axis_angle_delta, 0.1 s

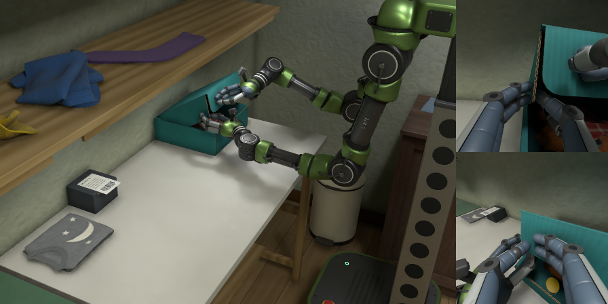R 669 75 203, 74 56 -37, 61 -80 0, 4, tips 0 -11 146, 12 10 146, -12 11 147. L 708 123 146, 99 -6 11, -6 -100 1, 0, tips 0 8 145, 12 -7 146, -12 -7 147. Base. Camera -144 1739 1040, 37 -79 -49, -90 -44 3

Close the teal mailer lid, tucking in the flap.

right position: 0.3 0.0 -0.1; rotation: 0.89 -0.45 -0.08 0.4; gripper: 0.8; thumb: 0.0 0.0 0.0; index: 0.0 0.1 0.0; middle: 0.0 0.6 0.2
left position: 0.0 0.0 0.0; rotation: -0.26 0.95 -0.19 0.2; thumb: 0.0 -1.4 -0.7; index: 0.0 0.8 -0.3; middle: 0.0 2.0 -1.1
base: 0.0 0.0 0.0
